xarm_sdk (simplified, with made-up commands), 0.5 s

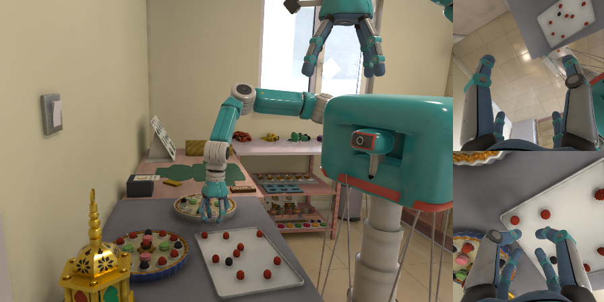R 527 -234 846, 4 3 -100, -7 100 2, 35, tips 0 -24 123, 24 0 123, 0 24 123, -25 0 123. L 523 220 1296, 0 0 -100, 0 -100 0, 126, tips 0 73 123, 73 0 123, 0 -73 123, -73 0 123. Base. Camera 952 605 1272, -47 -85 -21, -88 48 2
right.set_servo_cartesian([527.0, -233.6, 846.1, 178.6, 2.6, -176.0])
right.set_gripper_position(235)
right.move_thumb(0.0, -23.9, 123.3)
right.move_index(23.9, 0.0, 122.9)
right.move_middle(0.0, 24.5, 123.5)
right.move_ring(-24.7, 0.0, 122.9)
left.set_servo_cartesian([523.3, 219.7, 1296.4, -180.0, 0.0, -0.1])
left.set_gripper_position(850)
left.move_thumb(0.0, 72.7, 123.1)
left.move_index(72.8, 0.0, 123.1)
left.move_middle(0.0, -72.8, 123.1)
left.move_ring(-72.8, 0.0, 123.1)
base.move(0.0, 0.0, 0.0)

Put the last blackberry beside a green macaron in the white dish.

right.set_servo_cartesian([544.3, -118.3, 836.8, 179.8, 0.4, -176.0])
right.set_gripper_position(238)
right.move_thumb(0.0, -24.8, 123.2)
right.move_index(23.5, 0.0, 122.8)
right.move_middle(0.0, 24.6, 123.4)
right.move_ring(-24.8, 0.0, 122.9)
left.set_servo_cartesian([523.2, 219.6, 1296.3, -180.0, 0.0, -0.1])
